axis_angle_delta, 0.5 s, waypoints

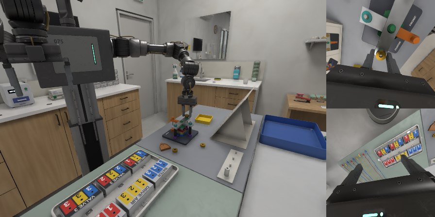R 459 -140 387, 0 0 -100, 0 100 0, 110. L 391 511 111, 0 0 -100, -90 -44 0, 34. Camera 1003 -117 465, -76 55 -33, 60 80 -3

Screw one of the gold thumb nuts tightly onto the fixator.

right position: 0.0 0.0 0.0
left position: 0.0 -0.1 0.0; rotation: 0.00 0.00 1.00 62.4
